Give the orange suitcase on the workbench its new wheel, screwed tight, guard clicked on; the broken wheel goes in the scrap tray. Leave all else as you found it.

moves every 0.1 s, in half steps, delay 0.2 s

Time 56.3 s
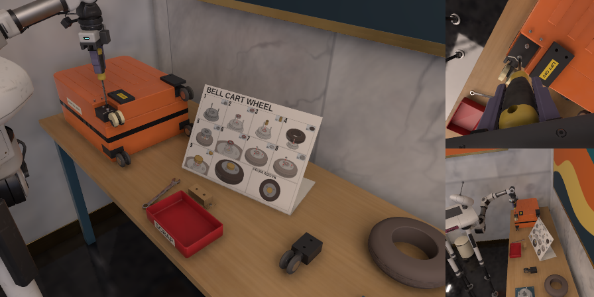C534 R399607517500600500516500599033e336575457

R497500499500630500500
R497500499500630500500
R497500499500628500500e497510504
R497500499500628500500
R496500502500628500500e498494496
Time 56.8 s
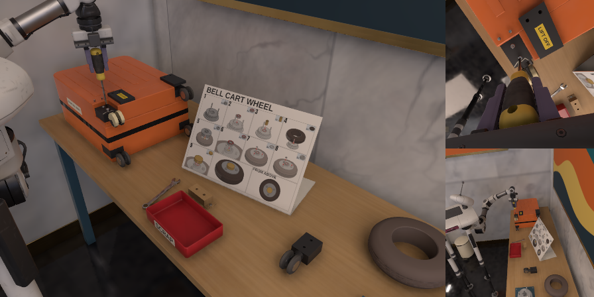C534 R398607516500600500595500530033e335584462

R499502503499630498500e499498498
R497500504499628498500e498496496
R499498503499630498500e500500500
R499498503502630499500
R501500502502630499500e502498499
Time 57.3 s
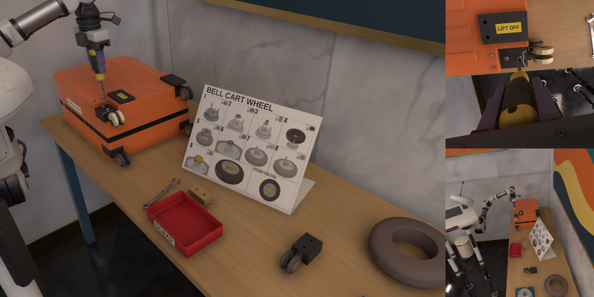C534 R398607517500600500569500428033e335584462

R501502502500628500500
R500498504500628500500e504492498
R502498504500628500500e503496501
R501500502500628500500
R503502501500630500500e503500501
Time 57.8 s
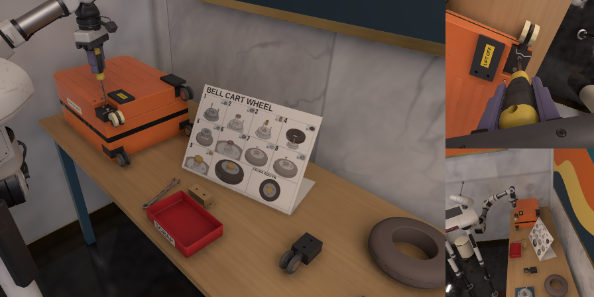C534 R398607517500600500466500406033e335584462

R504502503500622500500
R503506501502580499500
R502516499500526500500
R500514500500456500500
R497512499500404500500e492478484
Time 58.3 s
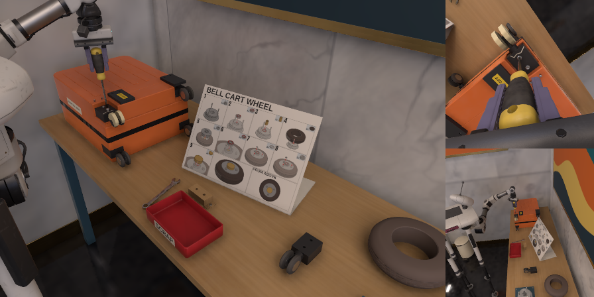C534 R398607518500600500403500477033e336585463

R496510500500376500500
R496510500498370501500e492482484
R498510501498370501500e498486490
R499510498498368501500
R499510498498368501500
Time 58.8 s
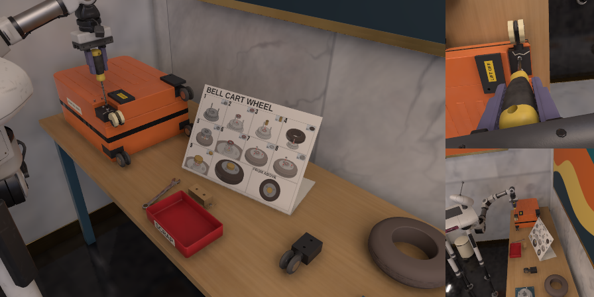C534 R398608517500600500442500419033e335581460

R499510498500368500500e496482486
R499510498498368501500e497492493
R501510497498368501500e497502499
R502510499498370501500e497500499
R502510499498370501500e498502501
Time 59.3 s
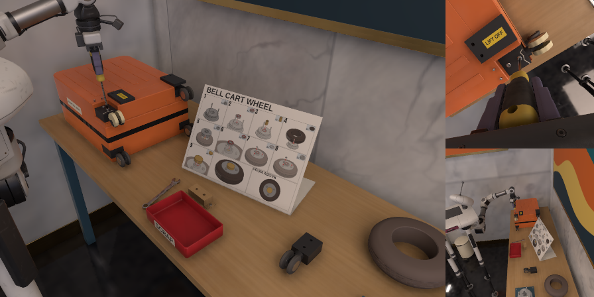C534 R398608517500600500547500412033e334576457

R502510499498368501500e497500499
R504510498498368501500e500508504
R504510500498368501500e500500500
R503510501498370501500e500508504
R503510501498370501500e502498499
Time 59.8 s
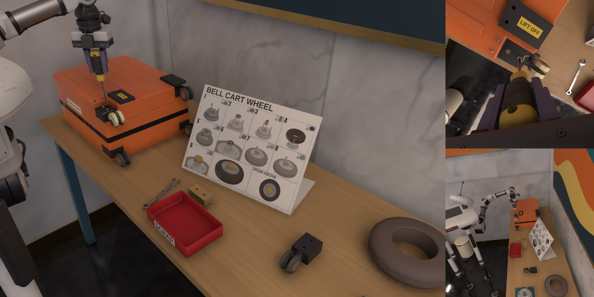C534 R398608516500600500600500503033e334576457

R504510503498368501500e502498499
R502510504498368501500e500506504
R502510504498368501500e501504502
R502510504500368500500
R502510504500376500500
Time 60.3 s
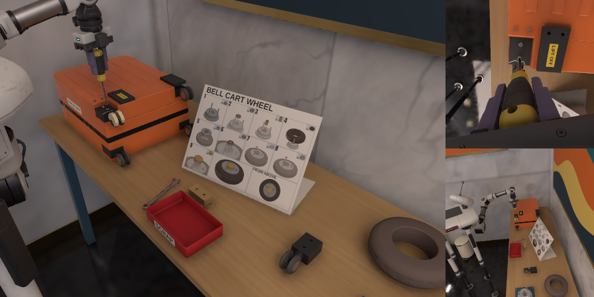C534 R399608516500600501542500591033e335575457

R502510504500418500500
hold
R499510503
R499510503499498498500
hold
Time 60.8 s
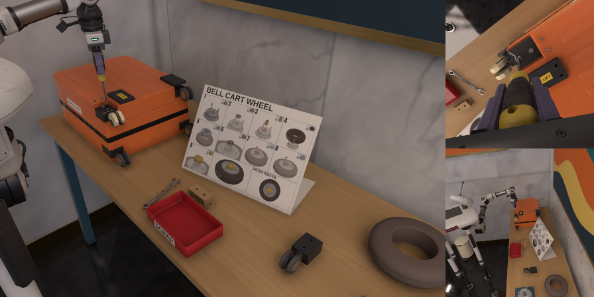C534 R399608517499600501464499593033e337571455

R501504502
R501496502
R500492500500526500500
R501492497500572500500
R500496496500612500500
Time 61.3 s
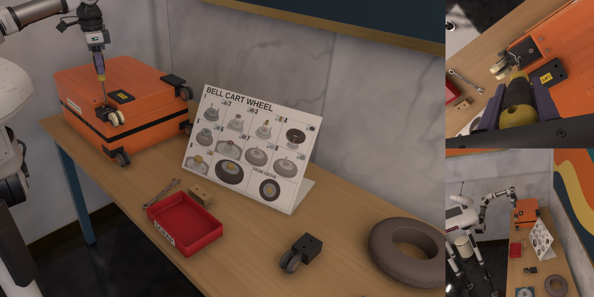C534 R399608517500600500464500593033e337571455

R498500496500626500500
R499500498500628500500
R499500498500628500500
R497500499500630500500
R495500498500630500500e496538520
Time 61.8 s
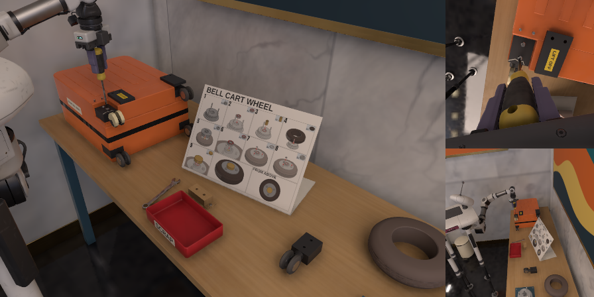C534 R399607516500600500547500588033e336577458

R497500499501628497500
R497500499499628498500e498512505
R496500502500628500500
R496498502502628499500e498494496
R499500503502630499500e496500497
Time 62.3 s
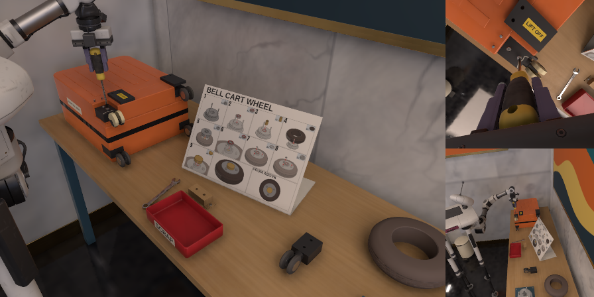C534 R398607516500600500600500497033e335584462

R497500504500630500500e501496497
R499500503500630500500e503498501
R499500503500628500500
R501498502500628500500e502498499
R502500504500628500500e503500501
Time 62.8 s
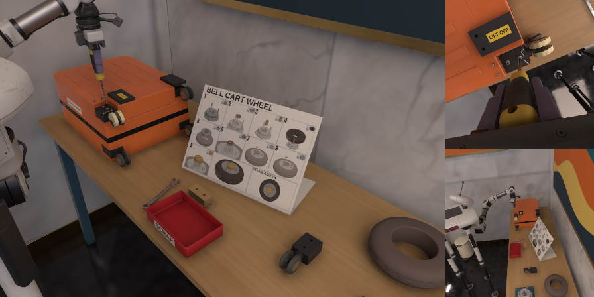C534 R397607517500600500542500409033e335584462

R502500504500628500500e504494498
R503500501500630500500e503498501
R503500501500630500500
R503498501500630500500e503498501
R503506501500602500500e498496496
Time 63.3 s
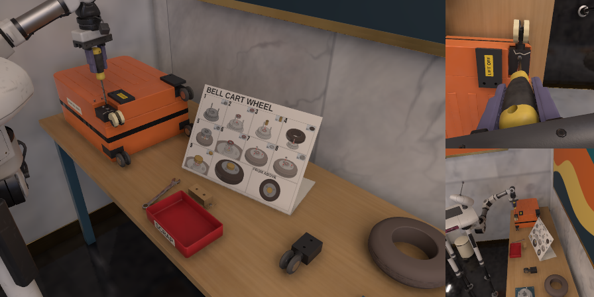C534 R398607518500600500437500422033e336584462

R500512500500554500500
R500516500500490500500
R498512501500428500500
R498512501498388501500
R496510500500372500500
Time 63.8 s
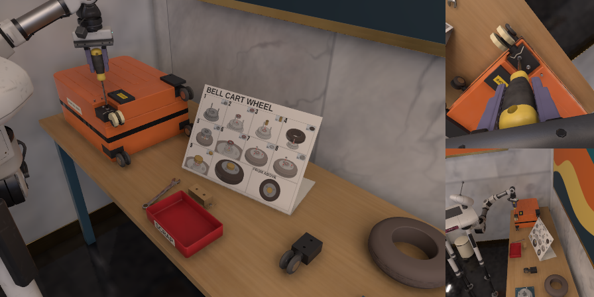C534 R398608518500600500403500475033e335584462

R497510499500368500500e494484487
R497510499500368500500e496482486
R498510501498368501500e499476483
R499510498498370501500e497486488
R499510498498370501500e497494493
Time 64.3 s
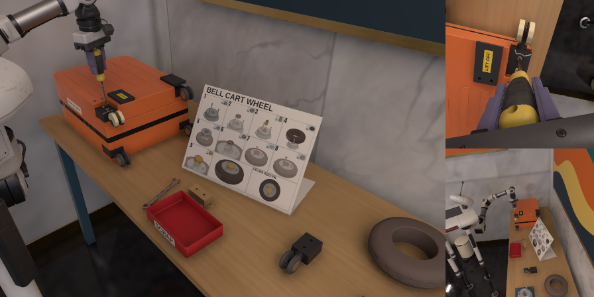C534 R398608517500600500472500404033e335578459

R501510497498368501500e496504500
R502510499498368501500e496500497
R502510499498368501500e498504501
R502510499498368501500e499500498
R502510499498368501500e497508504
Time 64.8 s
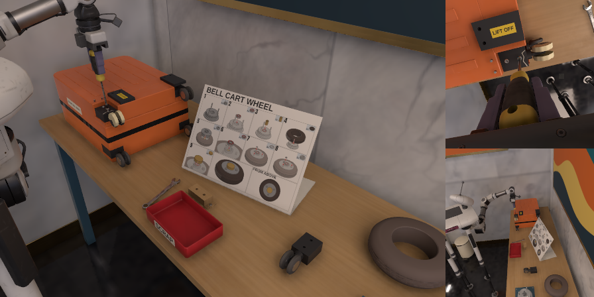C534 R398608516500600500573500432033e334576457

R504510498498370501500e499498498
R504510500498370501500e499506503
R503510501498368501500e502498499
R504510503498368501500e504500503
R504510503498368501500e501508506
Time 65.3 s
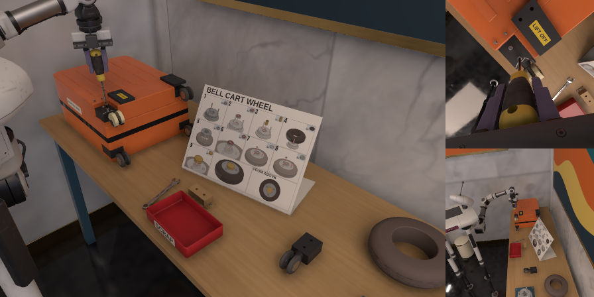C534 R398608516500600501594499535033e335575457

R504510503498370501500e501502502
R502510504500370500500e499504503
R500510504500368500500e501498497
R500510504498394501500e503494496
R500510504498442501500
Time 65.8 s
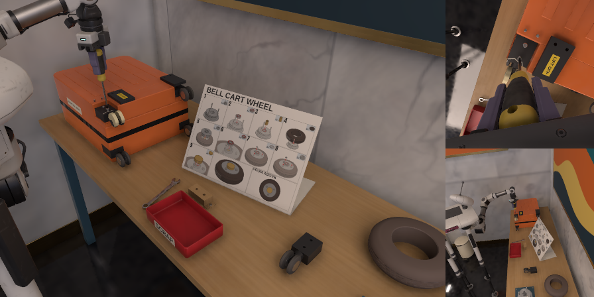C534 R399608516500600501510499599033e335575457

hold
R501510502500496500500
hold
hold
R498498501500502500500
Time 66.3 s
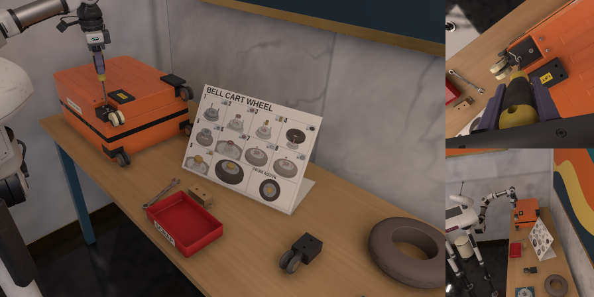C534 R399608517500600500464500593033e336573456

R498488501500512500500
R496486502500550500500
R495492503500590500500
R493500503500616500500
R493500503500624500500
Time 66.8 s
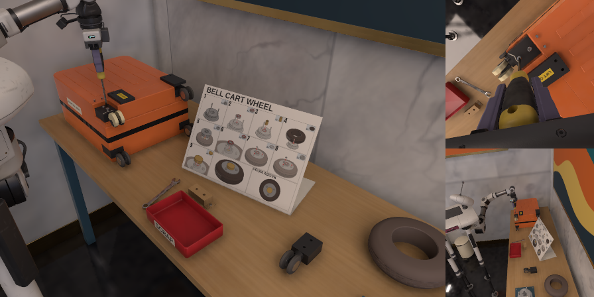C534 R399606517500600500485500599033e336574457

R493500503500626500500
R491500504500628500500
R492500506500628500500
R492500506500628500500e498522510
R492500506500626500500e497510504
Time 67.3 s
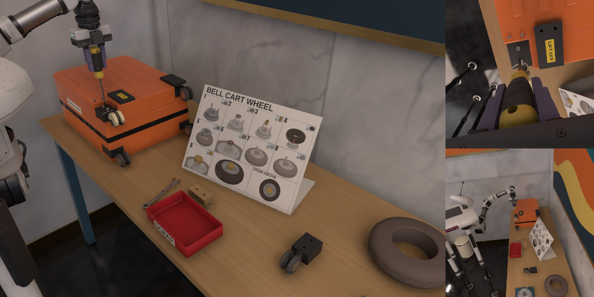C534 R396606518500600500579500561033e335581461

R490500507500626500500e498502501
R491500509499626498500e497496495
R491500509499628498500e500504500
R492498511502628499500e498498496
R494500510502628499500e500498500
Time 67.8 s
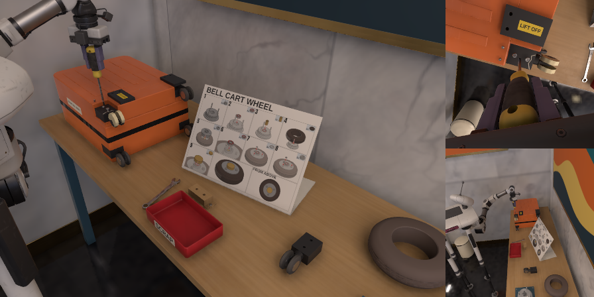C534 R394606520500600500591500458033e335584462

R494500510500626500500
R494500510500628500500e504500503
R496500511500628500500e504500500
R497498508500628500500e503506501
R500500504500628500500e504496500
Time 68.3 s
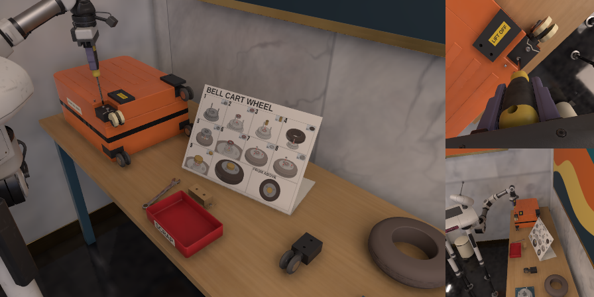C534 R393606523500600500503500400033e335584462

R502500504500628500500
R503498501500626500500e504502503
R504500500500626500500e502498499
R503500501500626500500
R502500499500628500500
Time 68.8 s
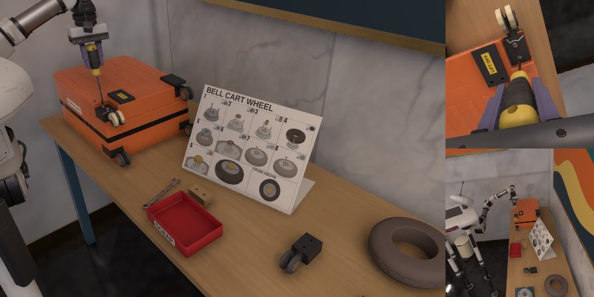C534 R393606524500600500413500451033e337584463

R504500498499628498500
R504502498500620500500
R502498499502578499500
R499498498500534500500
hold
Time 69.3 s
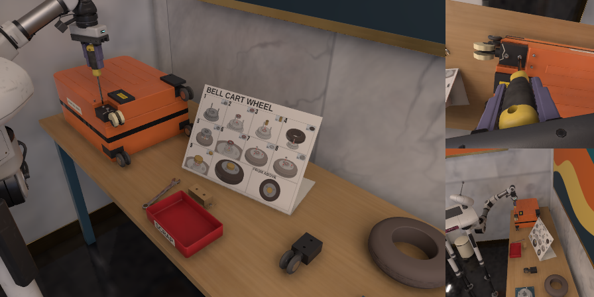C534 R394606523500600500415500552033e337587465

R500500500
hold
R500504500
R500514500
R499520503e491502495
R499520503e489498492
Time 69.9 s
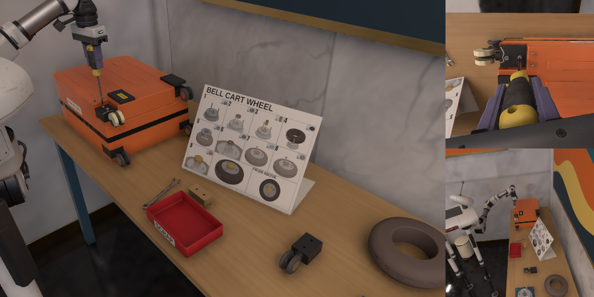C534 R394606523500600500418500557033e337588465

R498512501500474500500e491478485
R498510501500426500500e491472482
R498510501498388501500
R498510501498372501500
R498510501498370501500
